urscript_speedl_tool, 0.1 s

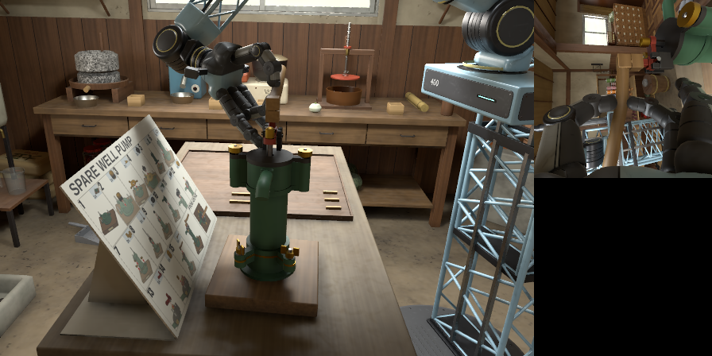R 18 165 848, 77 21 -60, -16 98 13, 14, tips 0 -21 158, 30 94 177, 0 16 161, -30 94 177. Base. Camera 1392, 1 37 93, 100 -2 0

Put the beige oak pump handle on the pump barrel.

speedl(in_tool([0.001, 0.018, 0.004, 0.00, 0.00, 0.00]), a=5)
rq_move(255)
set_thumb([0.000, 0.000, 0.000])
set_index([0.000, 0.000, 0.000])
set_middle([0.000, 0.000, 0.000])
set_ring([0.000, 0.000, 0.000])
set_base([0.000, 0.000, 0.00])
